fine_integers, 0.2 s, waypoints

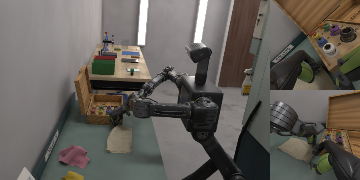R 379 -169 81, -1 67 -74, 99 8 7, 31, tips 15 24 124, 23 69 125, 6 70 125, -10 41 66, -22 39 60. L 491 -110 32, 2 0 -100, -99 10 -2, 0, tips 15 -32 123, 23 -46 124, 6 -45 125, -10 -43 56, -22 -41 51. Base. Camera 484 1286 792, -7 -93 -35, -100 5 7
37862,-16907,8051,-17004,-19010,-7286,3064,1546,2387,12422,2337,6924,12541,614,6979,12498,-983,4056,6570,-2152,3944,5978,49113,-10962,3223,-20976,23190,-300,0,1498,-3190,12345,2290,-4591,12423,647,-4544,12457,-1007,-4339,5557,-2196,-4148,5068,0,0,0

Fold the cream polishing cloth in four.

37891,-16865,8019,-17007,-19008,-7281,3046,1542,2399,12422,2403,6999,12529,634,7042,12496,-993,4076,6480,-2135,3945,5990,49040,-10863,3601,-20977,23190,-300,0,1872,-6191,11103,1807,-3164,11689,452,-3248,11644,-1019,-4367,5539,-2158,-4148,5066,11,-36,0
